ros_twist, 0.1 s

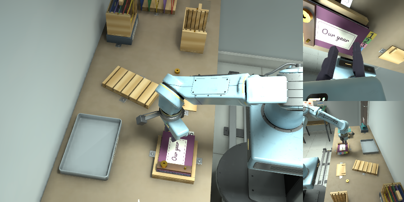R 484 227 908, 0 0 -100, 60 -80 0, 32. Camera 474 866 1859, 7 -62 -78, -99 -14 3

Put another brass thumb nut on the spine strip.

twist: {linear: {x: -0.003, y: -0.240, z: 0.019}, angular: {x: 0.02, y: -0.02, z: 1.66}}
gripper: {position: 0.032}
